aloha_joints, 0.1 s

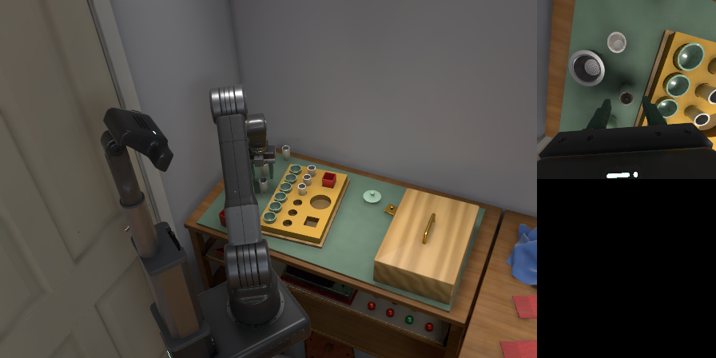R joints -66 55 74 0 51 9, 354 497 95, 0 0 -100, 84 -55 0, 55. Torso joints 493. Base. Camera -276 -917 1445, 31 68 -66, 87 -49 -9
[-1.151, 0.951, 1.293, -0.005, 0.896, 0.161, 0.50, 0.493, 0.000, 0.000, 0.000]

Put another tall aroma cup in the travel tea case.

[-1.151, 0.955, 1.294, -0.005, 0.889, 0.159, 0.50, 0.493, 0.000, 0.000, 0.000]
